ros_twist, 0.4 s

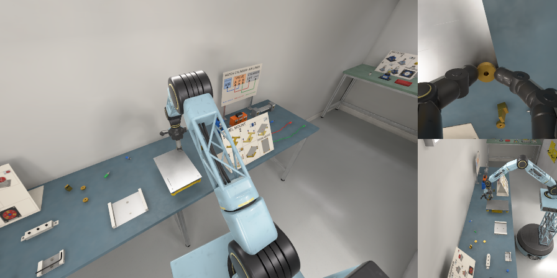R 836 35 124, 0 0 -100, 99 -16 0, 19, tips 0 -24 175, 30 98 175, 0 19 177, -30 95 176. Base. Camera 16 170 928, 68 -30 -67, -40 -92 0

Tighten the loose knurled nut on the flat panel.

twist: {linear: {x: -0.002, y: -0.005, z: -0.001}, angular: {x: 0.01, y: 0.01, z: -1.89}}
gripper: {position: 0.005}
thumb: {thumb_x: 0.000, thumb_y: 0.000, thumb_z: 0.000}
index: {index_x: 0.000, index_y: 0.000, index_z: 0.000}
middle: {middle_x: 0.000, middle_y: 0.000, middle_z: 0.000}
ring: {ring_x: 0.000, ring_y: 0.000, ring_z: 0.000}
cmd_vel: {linear: {x: 0.000, y: 0.000}, angular: {z: 0.000}}
